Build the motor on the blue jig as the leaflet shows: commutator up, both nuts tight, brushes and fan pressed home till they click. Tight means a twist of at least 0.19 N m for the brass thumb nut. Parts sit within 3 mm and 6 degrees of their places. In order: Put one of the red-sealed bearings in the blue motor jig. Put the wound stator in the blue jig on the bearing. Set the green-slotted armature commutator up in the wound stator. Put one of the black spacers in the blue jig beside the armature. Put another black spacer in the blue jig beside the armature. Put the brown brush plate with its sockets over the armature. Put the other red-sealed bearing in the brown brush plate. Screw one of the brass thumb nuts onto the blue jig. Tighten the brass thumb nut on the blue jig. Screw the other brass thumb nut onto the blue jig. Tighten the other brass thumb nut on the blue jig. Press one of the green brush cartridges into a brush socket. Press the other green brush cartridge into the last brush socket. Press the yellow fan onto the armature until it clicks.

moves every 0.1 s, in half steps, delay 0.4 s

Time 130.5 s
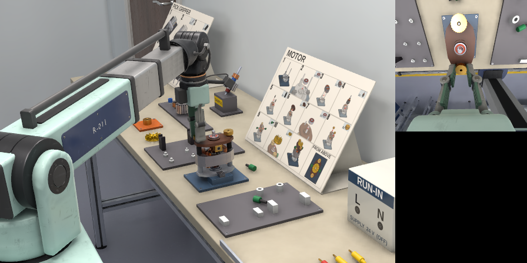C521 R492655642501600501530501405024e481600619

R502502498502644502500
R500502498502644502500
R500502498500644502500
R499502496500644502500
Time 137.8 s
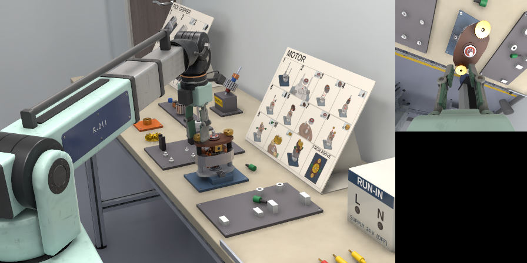C521 R492656642501600501575500434033e481600619

R500500500500546500500
R500500500500590502500
R500500500500624502500
R500500500502640502500
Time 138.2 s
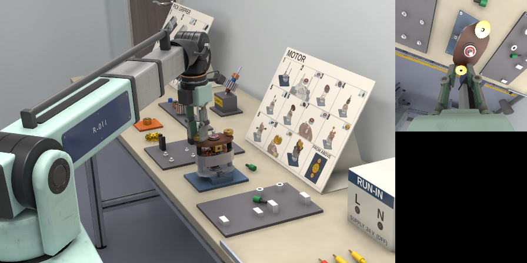C521 R492656642501600501575500434024e481600619

R500500500502646502500
R500500500502648502500
R500500500502650502500
R500500500502650502500
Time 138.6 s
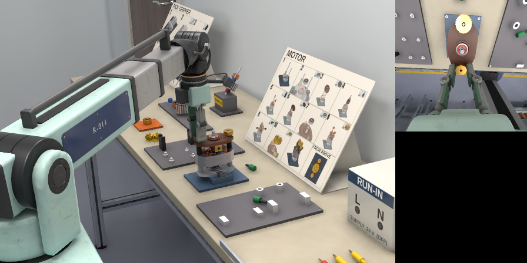C521 R492656642501600501537500407024e481600619

R500500498502650502500
R500500498502650502500
R500500498502650502500
R500500498502650502500
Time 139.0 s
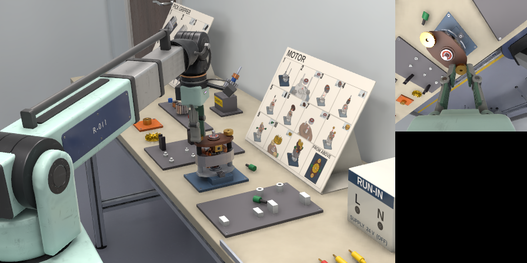C521 R492656642501600501458501409024e481600619

R500500498502650502500
R500500498500650502500
R500500498500650502500
R500500498500650502500
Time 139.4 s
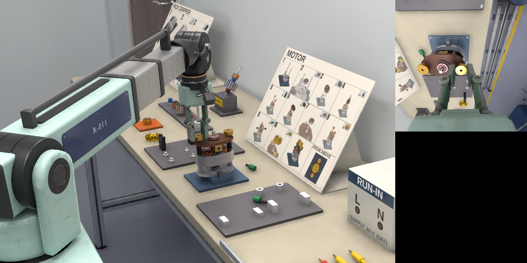C521 R492656642501600501405501469024e481600619

R500500498502650502500
R500500498502650504500
R500500498502650504500
R500500498502650504500
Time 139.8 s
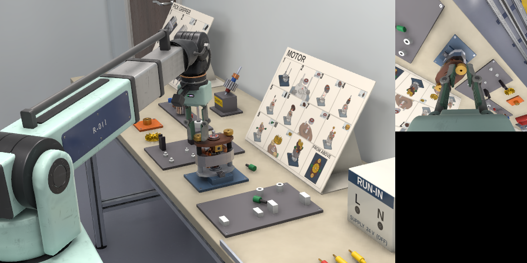C521 R492656642501600501412501548024e481600619

R500500498502650502500
R500500498502650502500
R500500500502650502500
R500500500502650502500
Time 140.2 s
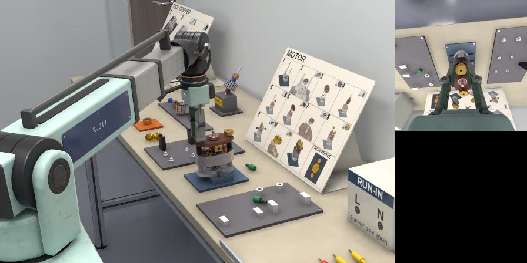C521 R492656642501600501476499597024e481600619

R500500500502650502500
R500500500502650502500
R500500500502650502500
R500500500502644502500
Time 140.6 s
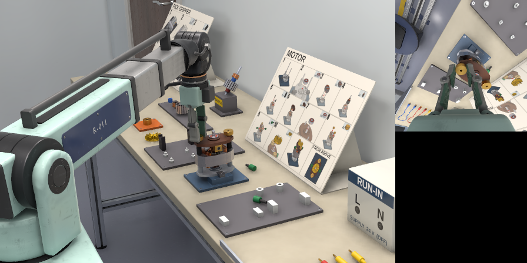C521 R492656642501600501554499584024e481600619

R500500500500606500500
hold
R500500500500526500500
hold
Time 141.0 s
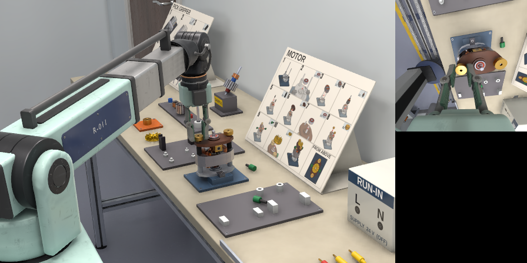C521 R492656642501600501598499517024e481600619

hold
hold
R500500500500500500510
R500500500500500500509
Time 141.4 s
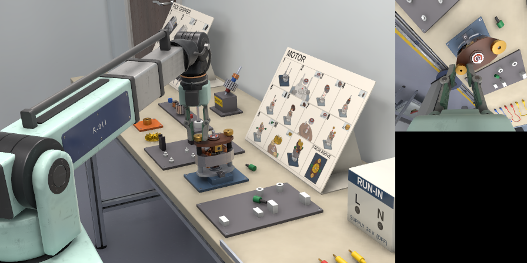C521 R492656642501600501598499482024e481600619

hold
hold
R500500500500492500500
R500500500500454500500
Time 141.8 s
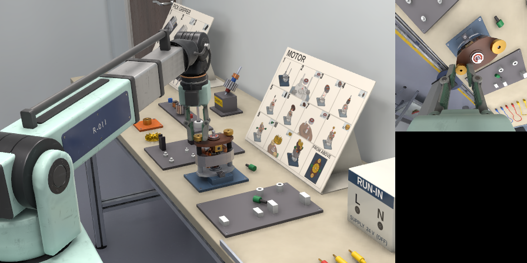C521 R492656642501600501598499481030e481600619

R500500500500410500500
R500500500500376500500
R500500500498360498500
R500500500498354498500
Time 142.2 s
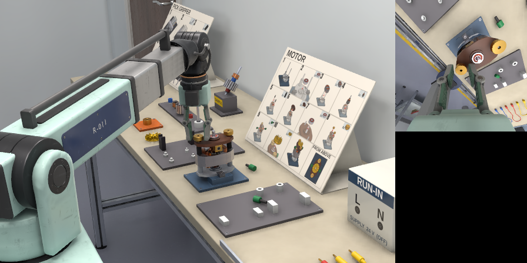C521 R492656642501600501599499484033e481600619

R500500500498352498500
R500500500498350498500
R500500500500350498500
R500500500500350498500
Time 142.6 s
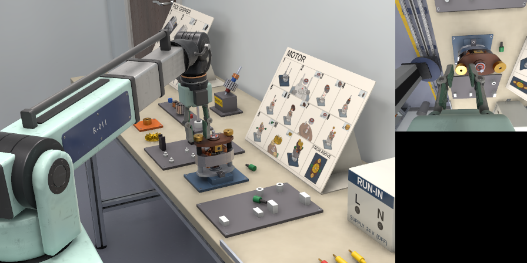C521 R492656642501600501589499546033e481600619

R500500500498350498500
R500500500498350498500
R500500500498350498500
R500500500498350498500
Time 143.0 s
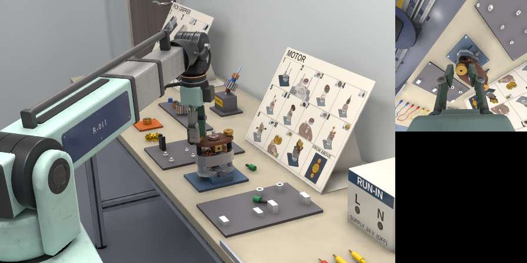C521 R492656642501600501527499596033e481600619

R500500500498350498500
R500500500498350498500
R500500500498350498500
R500500500498350498500
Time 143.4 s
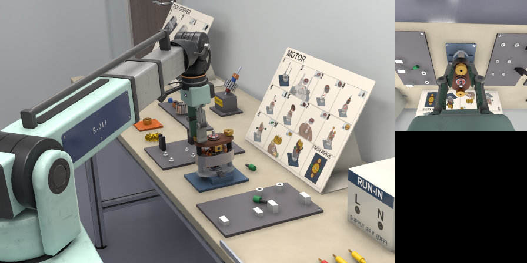C521 R492656642501600501447500585033e481600619

R500500500498350498500
R500500500498350498500
R500498500498350498500
R500498500500350498500
